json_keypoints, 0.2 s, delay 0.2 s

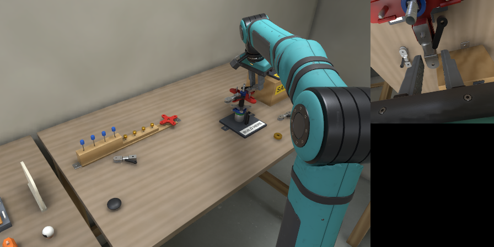R 545 -457 985, -1 -27 -96, 100 -3 0, 27. Camera 0 378 1499, 60 -54 -59, -66 -76 2
{"arm": {"points": [546.4, -424.4, 1100.7, 521.5, -456.1, 985.3, 568.6, -457.6, 985.2]}}

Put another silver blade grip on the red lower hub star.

{"arm": {"points": [539.2, -429.5, 1127.6, 511.3, -460.2, 1011.9, 564.4, -462.1, 1011.8]}}
